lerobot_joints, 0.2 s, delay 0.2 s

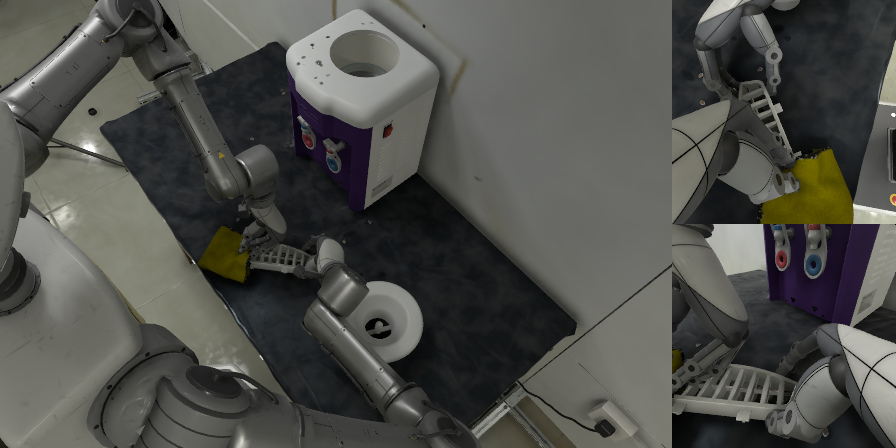R joints 33 48 -77 116 15 -31 86, 481 -27 28, -21 53 -82, 93 36 0, 39, tips 14 22 134, 25 78 135, 6 75 135, -11 72 131. L joints 89 38 -118 120 81 -38 49, 411 72 54, -55 32 -77, -42 69 59, 3, tips 16 -35 136, 25 -53 135, 6 -54 137, -11 -51 131. Torso joints 750. Base. Camera 100 -424 1088, 41 32 -85, 64 -77 1
{"right_j1.pos": 33.2, "right_j2.pos": 48.1, "right_j3.pos": -76.9, "right_j4.pos": 115.9, "right_j5.pos": 14.7, "right_j6.pos": -31.5, "right_j7.pos": 86.2, "right_grip.pos": 37, "right_thumb_x.pos": 13.8, "right_thumb_y.pos": 21.5, "right_thumb_z.pos": 134.0, "right_index_x.pos": 25.4, "right_index_y.pos": 77.8, "right_index_z.pos": 135.4, "right_middle_x.pos": 6.3, "right_middle_y.pos": 75.0, "right_middle_z.pos": 134.9, "right_ring_x.pos": -11.5, "right_ring_y.pos": 71.5, "right_ring_z.pos": 131.3, "left_j1.pos": 88.6, "left_j2.pos": 37.8, "left_j3.pos": -118.3, "left_j4.pos": 119.7, "left_j5.pos": 80.9, "left_j6.pos": -37.9, "left_j7.pos": 48.7, "left_grip.pos": 3, "left_thumb_x.pos": 15.8, "left_thumb_y.pos": -34.8, "left_thumb_z.pos": 135.6, "left_index_x.pos": 25.1, "left_index_y.pos": -52.8, "left_index_z.pos": 135.3, "left_middle_x.pos": 6.4, "left_middle_y.pos": -54.5, "left_middle_z.pos": 136.9, "left_ring_x.pos": -11.4, "left_ring_y.pos": -51.1, "left_ring_z.pos": 131.2, "t1.pos": 749.8, "forward.pos": 0.0, "left.pos": 0.0, "turn_left.pos": 0.0}

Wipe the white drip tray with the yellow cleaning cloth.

{"right_j1.pos": 33.2, "right_j2.pos": 48.1, "right_j3.pos": -76.9, "right_j4.pos": 115.9, "right_j5.pos": 14.7, "right_j6.pos": -31.5, "right_j7.pos": 86.2, "right_grip.pos": 23, "right_thumb_x.pos": 12.8, "right_thumb_y.pos": 40.4, "right_thumb_z.pos": 130.0, "right_index_x.pos": 24.3, "right_index_y.pos": 67.2, "right_index_z.pos": 132.8, "right_middle_x.pos": 6.1, "right_middle_y.pos": 70.2, "right_middle_z.pos": 133.2, "right_ring_x.pos": -11.4, "right_ring_y.pos": 69.1, "right_ring_z.pos": 130.8, "left_j1.pos": 88.3, "left_j2.pos": 38.1, "left_j3.pos": -118.4, "left_j4.pos": 118.0, "left_j5.pos": 83.2, "left_j6.pos": -38.0, "left_j7.pos": 45.6, "left_grip.pos": 0, "left_thumb_x.pos": 19.8, "left_thumb_y.pos": -65.7, "left_thumb_z.pos": 123.7, "left_index_x.pos": 21.1, "left_index_y.pos": -37.8, "left_index_z.pos": 128.3, "left_middle_x.pos": 5.8, "left_middle_y.pos": -43.2, "left_middle_z.pos": 131.0, "left_ring_x.pos": -11.3, "left_ring_y.pos": -50.9, "left_ring_z.pos": 131.7, "t1.pos": 749.8, "forward.pos": 0.0, "left.pos": -0.1, "turn_left.pos": 0.0}
